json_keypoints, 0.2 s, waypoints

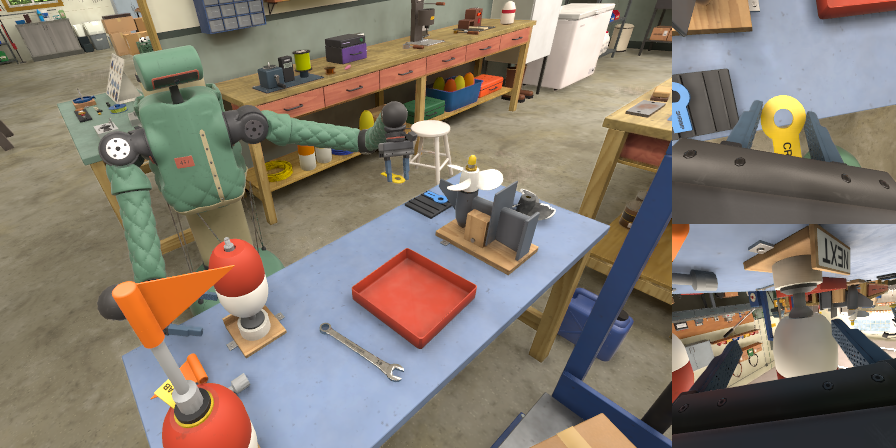R 862 -72 112, 41 88 -23, -91 40 -9, 110. L 601 627 167, 38 -14 -91, -10 -99 11, 52. Base. Camera 1565 40 776, -77 27 -57, 39 92 -9
{"right": {"points": [813.1, -178.0, 140.3, 921.4, -97.9, 118.3, 802.7, -46.2, 106.3]}, "left": {"points": [555.5, 643.7, 276.9, 597.5, 591.5, 171.1, 604.8, 662.3, 163.4]}, "base": [0.0, 0.0, 0.000]}

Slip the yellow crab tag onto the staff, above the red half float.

{"right": {"points": [813.8, -177.9, 139.8, 922.0, -97.8, 117.7, 803.3, -46.2, 105.9]}, "left": {"points": [557.4, 604.9, 300.2, 594.0, 542.1, 198.6, 602.6, 609.9, 183.8]}, "base": [0.0, 0.0, 0.001]}
